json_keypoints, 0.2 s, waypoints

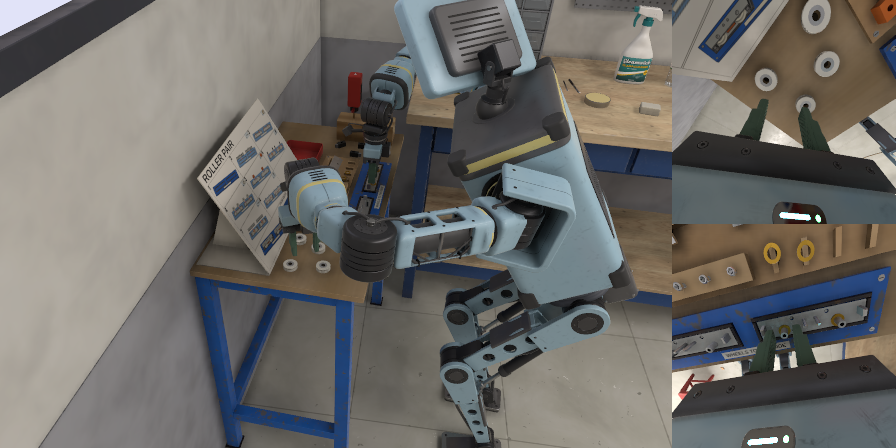R 423 -195 40, 0 1 -100, 0 -100 -1, 24. L 527 205 71, 0 0 -100, -87 -50 0, 44. Base. Camera 243 1217 951, 16 -78 -61, -98 -21 1
{"right": {"points": [423.0, -195.9, 159.9, 423.0, -172.5, 40.2, 423.0, -216.9, 39.7]}, "left": {"points": [526.4, 205.0, 190.7, 499.0, 189.5, 70.7, 554.1, 221.0, 70.8]}, "base": [0.0, 0.0, 0.000]}

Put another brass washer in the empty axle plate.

{"right": {"points": [427.5, -198.0, 175.9, 427.5, -174.7, 56.2, 427.4, -219.2, 55.7]}, "left": {"points": [526.3, 205.0, 191.0, 499.0, 189.5, 70.9, 554.1, 221.0, 71.1]}, "base": [0.0, -0.1, 0.000]}
